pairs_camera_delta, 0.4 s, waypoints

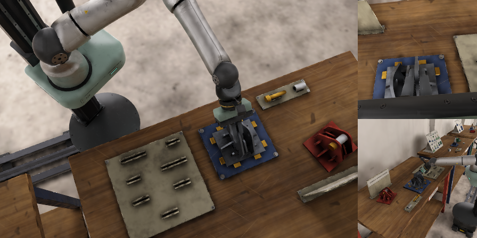R 194 61 969, 26 85 46, -92 36 -13, 6. Camera 1045, 0 -34 -94

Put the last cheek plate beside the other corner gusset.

position x=+0 y=+3 z=+8 rotation rx=+0.0 ry=+0.1 rz=+0.0 grip=-6
